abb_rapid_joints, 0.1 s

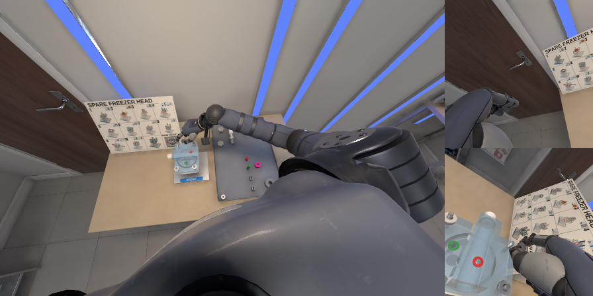R joints 24 32 -44 104 45 -58 -9, 488 -81 184, 4 4 -100, 61 79 6, 0, tips 40 84 94, 29 117 118, 5 40 80, -9 40 86, -27 43 85. L joints 15 70 29 118 75 -103 18, 415 449 536, 0 0 -100, -100 0 0, 96, tips 15 12 123, 21 -106 124, 4 -106 125, -13 -107 122, -28 -104 102. Torso joints 899. Base. Head -29 62. Camera 106 -31 791, 41 -22 -89, -48 -88 0
T_ROB_R: MoveAbsJ [24.0,32.2,-43.8,103.8,45.3,-58.2,-9.2], vmax, fine, tool0;
T_ROB_R: g_MoveTo 0.0;
T_ROB_R: Set_thumb [39.8,83.7,93.5];
T_ROB_R: Set_index [29.2,116.6,118.4];
T_ROB_R: Set_middle [5.2,39.9,80.3];
T_ROB_R: Set_ring [-8.8,39.9,86.4];
T_ROB_R: Set_little [-27.5,42.5,85.4];
T_ROB_L: MoveAbsJ [14.7,69.6,28.7,118.3,75.5,-103.0,17.8], vmax, fine, tool0;
T_ROB_L: g_MoveTo 96.0;
T_ROB_L: Set_thumb [15.0,12.0,123.1];
T_ROB_L: Set_index [21.1,-105.6,124.2];
T_ROB_L: Set_middle [4.0,-106.2,125.3];
T_ROB_L: Set_ring [-12.6,-106.9,121.5];
T_ROB_L: Set_little [-28.2,-104.4,102.2];
Set_torso [899.4];
Set_base [0.0,0.0,0.0];
Set_head [-28.8,62.4];

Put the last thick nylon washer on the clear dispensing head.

T_ROB_R: Set_thumb [32.8,79.9,94.4];
T_ROB_R: Set_index [28.6,110.6,121.0];
T_ROB_R: Set_middle [5.3,39.2,67.4];
T_ROB_R: Set_ring [-9.7,37.2,60.9];
T_ROB_R: Set_little [-22.5,37.0,56.2];
Set_base [0.0,-0.1,0.0];
